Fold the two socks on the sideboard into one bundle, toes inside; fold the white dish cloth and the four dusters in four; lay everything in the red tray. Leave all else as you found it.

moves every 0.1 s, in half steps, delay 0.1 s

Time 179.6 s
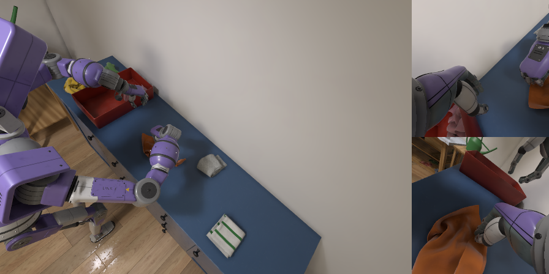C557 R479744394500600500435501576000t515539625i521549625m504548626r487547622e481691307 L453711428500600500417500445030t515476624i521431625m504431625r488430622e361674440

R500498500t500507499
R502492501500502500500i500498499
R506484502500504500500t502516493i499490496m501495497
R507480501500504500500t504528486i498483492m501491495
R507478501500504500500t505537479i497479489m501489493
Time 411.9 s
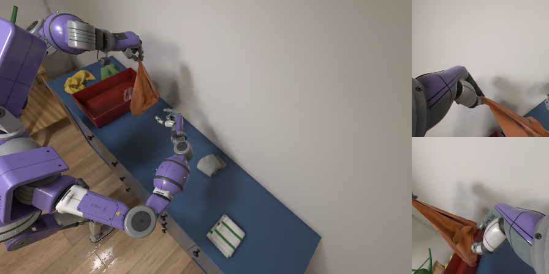C557 R487682393418521553554500584024t515519624i515574626m507544574r490540566e483675279 L464631418521592532430538439000t512458624i517448626m507455563r490456556e380628426

hold
hold
hold
hold
hold
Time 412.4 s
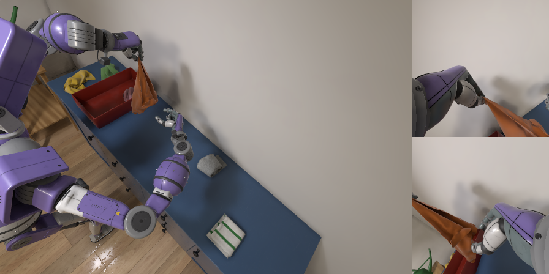C557 R487682393418521553554500584024t515519624i515574626m507544574r490540566e483675279 L464631418521592532430538439000t512458624i517448626m507455563r490456556e380628426

hold
hold
hold
hold
hold
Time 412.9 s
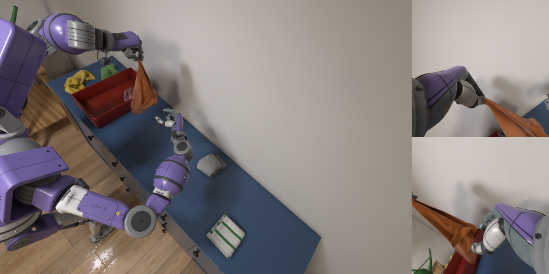C557 R487682393418521553554500584024t515519624i515574626m507544574r490540566e483675279 L464631418521592532430538439000t512458624i517448626m507455563r490456556e380628426

hold
hold
hold
hold
hold
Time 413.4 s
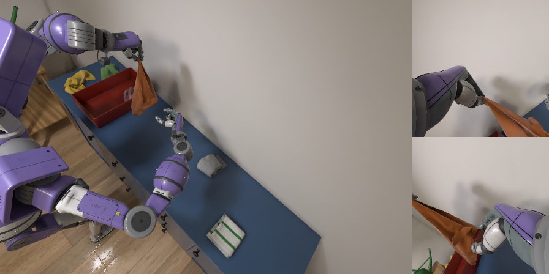C557 R487682393418521553554500584024t515519624i515574626m507544574r490540566e483675279 L464631418521592532430538439000t512458624i517448626m507455563r490456556e380628426

hold
hold
hold
hold
hold
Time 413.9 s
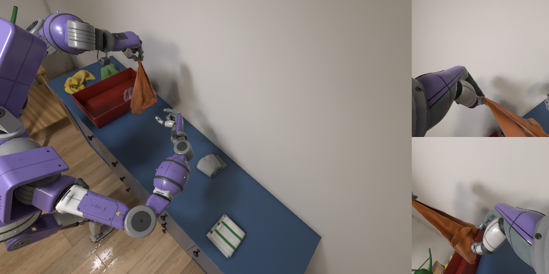C557 R487682393418521553554500584024t515519624i515574626m507544574r490540566e483675279 L464631418521592532430538439000t512458624i517448626m507455563r490456556e380628426

L505482504494488498500e506478484
L508486507490474496500e509466474
L509598508488468495500e513530506
L509692508488468492500e517592533
L508576512488472492500e517536504
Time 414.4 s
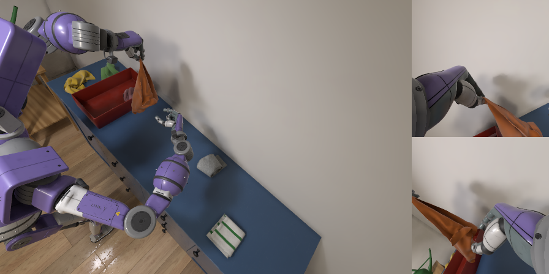C557 R487682392418521553554500584024t515519624i515574626m507544574r490540566e483675279 L465643419518594529444534425000t512458624i517449626m507455563r490456556e382634426

L508388509488474492500e521438452
L503368500488476492500e510416445
L504556501487474491500e507514501
L506656511488472487500e508574533
L505536512489470485500e508508497
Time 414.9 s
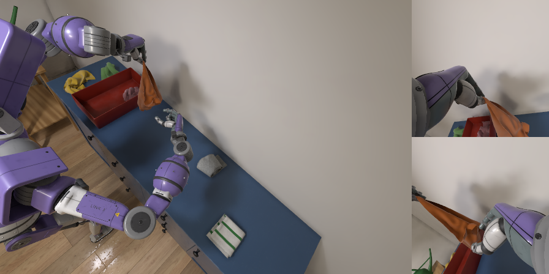C557 R487681392418521553554500584024t515519624i515574626m507544574r490540566e483675279 L467640420520595524466529411000t512458624i517449626m507455563r490456555e385627420

L499380502491472486500e499404443
L494382489494478489500e493402441
L497454495495482490500e495450466
Le499486489
hold
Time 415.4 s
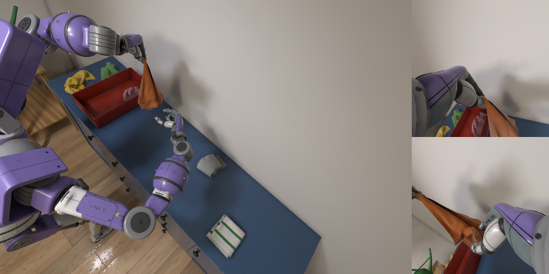C557 R487682392418521553554500584024t515519624i515574626m507544574r490540566e483675279 L467633420526594522491525404000t513458624i517448626m507455563r490456556e385617413

L500500500500500500500
hold
L498500499
hold
hold
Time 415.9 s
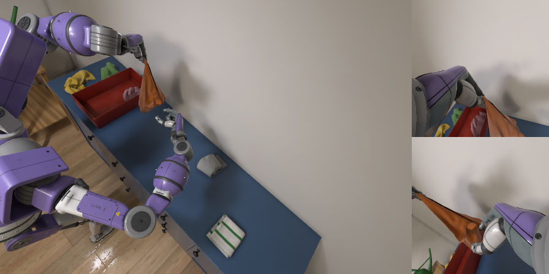C557 R487682393418521553554500584024t515519624i515574626m507544574r490540566e483675279 L467633421526594521492524403000t513458624i517448626m507455563r490456556e385617413

hold
hold
hold
hold
hold
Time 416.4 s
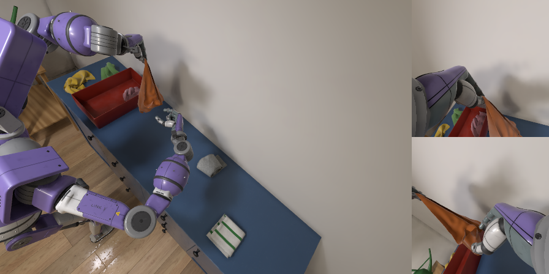C557 R487682393418521553554500584024t515519624i515574626m507544574r490540566e483675279 L467634421526594521492524403000t513458624i517448626m507455563r490456556e385617413

hold
hold
hold
hold
hold
